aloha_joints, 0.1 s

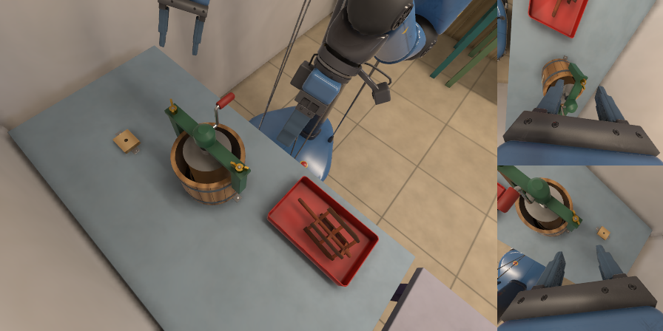R joints -7 2 126 0 -102 140, 495 -163 354, 44 5 -90, 67 -68 29, 60. L joints -8 2 127 0 -102 -69, 494 162 355, 44 -5 -90, 87 25 42, 60. Torso joints 822. Base. Camera 749 263 739, -33 -25 -91, -68 73 5
[-0.131, 0.033, 2.214, -0.006, -1.786, -1.199, 0.64, -0.130, 0.036, 2.207, -0.006, -1.786, 2.440, 0.63, 0.822, 0.000, 0.000, 0.000]

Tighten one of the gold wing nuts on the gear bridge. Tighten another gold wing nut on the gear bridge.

[-0.120, -0.018, 2.286, -0.005, -1.752, -1.200, 0.64, -0.109, -0.013, 2.280, 0.008, -1.755, 2.428, 0.64, 0.822, 0.000, 0.000, 0.000]
